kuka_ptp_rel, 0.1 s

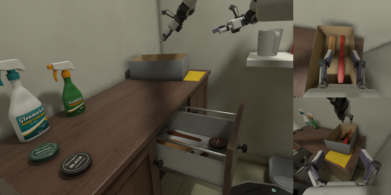R joints 110 2 87 94 -69 26, 638 -61 1059, 23 93 -29, 97 -25 -4, 96. L joints 111 -16 65 -58 -43 -67, 753 227 1044, 41 56 -72, 81 -58 1, 54. Torso joints 792. Camera -370 594 1153, 91 -18 -38, -24 -97 -10

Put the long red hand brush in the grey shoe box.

L: PTP_REL {A1 -0.26, A2 0.07, A3 -0.42, A4 0.05, A5 -0.12, A6 -0.19}
